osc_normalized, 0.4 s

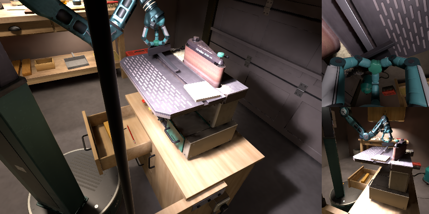R 432 -349 1015, 9 -9 -99, 23 97 -7, 25, tips 0 -20 135, 18 10 137, -19 11 136. Camera -385 -632 1344, 74 22 -64, 32 -95 4

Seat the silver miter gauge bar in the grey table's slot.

[-0.002, 0.005, -0.088, -0.010, -0.016, -0.015, 0.86, 0.000, 0.000, 0.000, 0.000, 0.000, 0.000, 0.000, 0.000, 0.000]
